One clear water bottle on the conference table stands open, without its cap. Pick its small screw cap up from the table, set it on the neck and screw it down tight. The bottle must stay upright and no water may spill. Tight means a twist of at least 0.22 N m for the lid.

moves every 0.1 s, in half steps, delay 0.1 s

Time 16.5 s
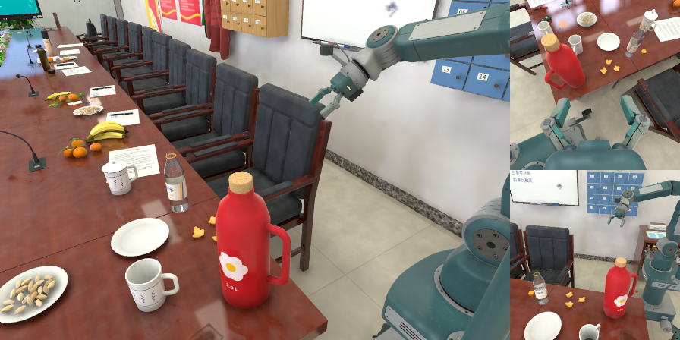C531 R534567435427567488484500599070

B569501500
B570501500
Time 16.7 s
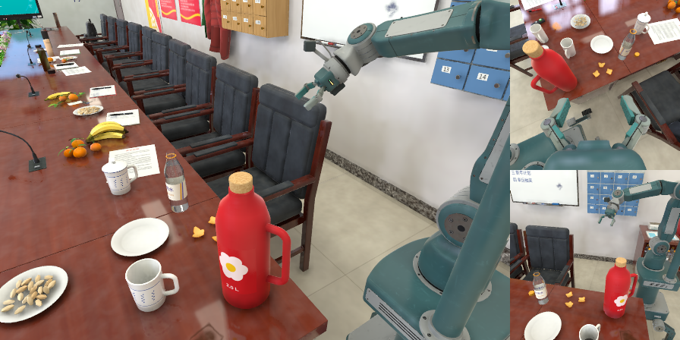C531 R526567448427567488484500599070

B570501500
B568501500
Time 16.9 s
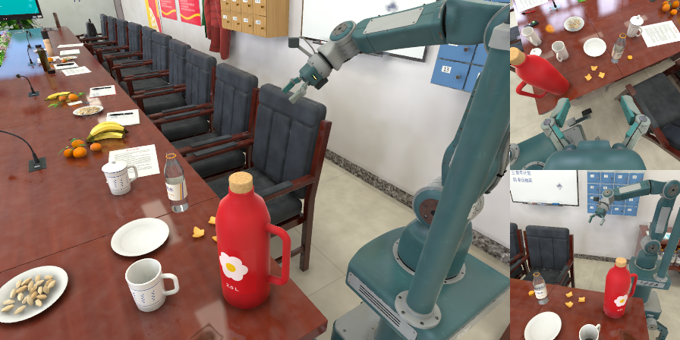C531 R518567460427567488484500599070

B564501499
B560501499
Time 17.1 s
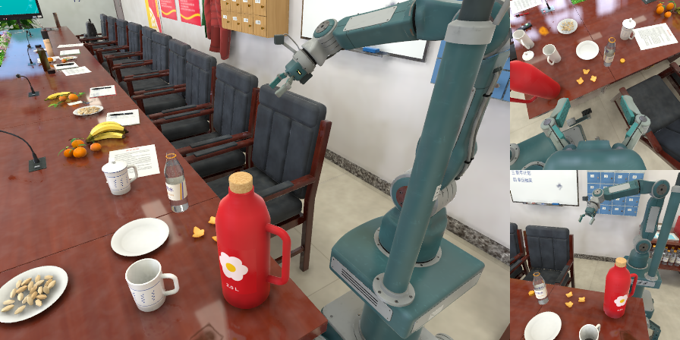C531 R510567473427567488484500599070

B555500500
B547500500
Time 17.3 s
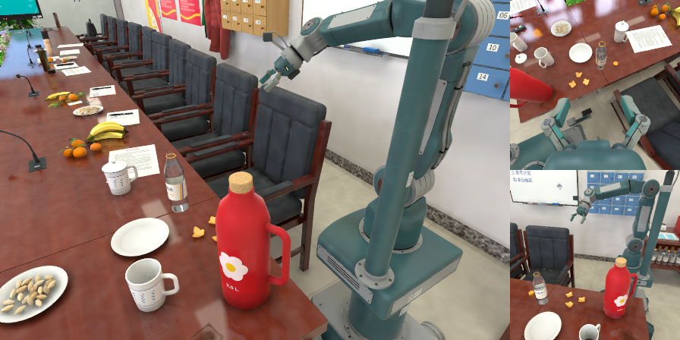C531 R503567485427567488484500599070

B539500500
B531501500
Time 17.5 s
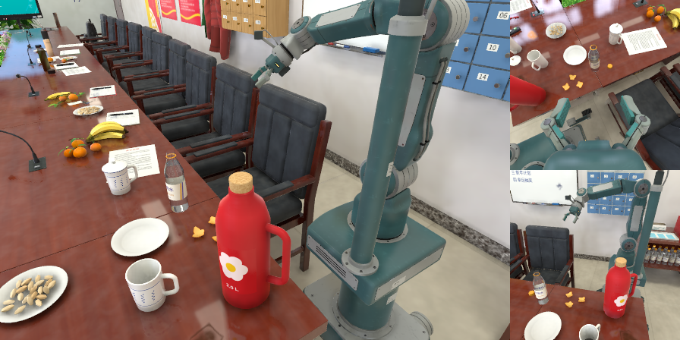C531 R497567494427567488484500599070

B522501500
B513500500
